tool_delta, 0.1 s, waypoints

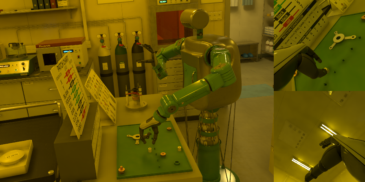R 6 354 1898, -91 -36 -22, 35 -93 8, 96, tips 15 -12 123, 21 106 124, 4 106 125. L 8 641 1172, 0 100 1, 98 0 -19, 14, tips 15 -26 124, 15 -67 125, 7 -43 74. Base. Camera 702, -2 31 95, 100 8 0

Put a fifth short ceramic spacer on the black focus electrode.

R500500499500500500500t500500500i500500500m500500500 L493502501500499501499t500500500i500501500m500500500 B500500500
